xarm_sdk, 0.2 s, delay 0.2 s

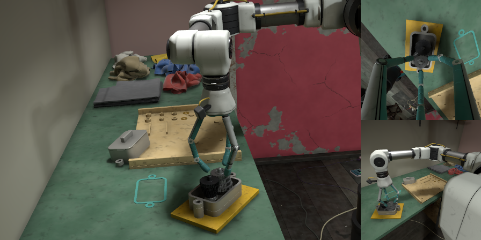R 454 145 97, 1 0 -100, 55 -83 0, 46, tips 0 -29 199, 25 15 199, -26 15 199. Base. Camera 443 1108 608, 9 -93 -37, -99 -7 -8
arm.set_servo_cartesian([453.6, 145.4, 97.4, 179.9, -0.3, 33.5])
arm.set_gripper_position(226)
arm.move_thumb(0.0, -29.3, 199.2)
arm.move_index(25.4, 14.8, 199.3)
arm.move_middle(-26.0, 15.3, 199.2)
base.move(0.0, 0.0, 0.0)

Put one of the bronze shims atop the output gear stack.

arm.set_servo_cartesian([455.1, 135.6, 112.2, 179.9, -0.3, 33.5])
arm.set_gripper_position(175)
arm.move_thumb(0.0, -21.5, 199.2)
arm.move_index(18.7, 10.7, 199.3)
arm.move_middle(-19.0, 11.3, 199.2)
base.move(0.1, 0.0, 0.0)
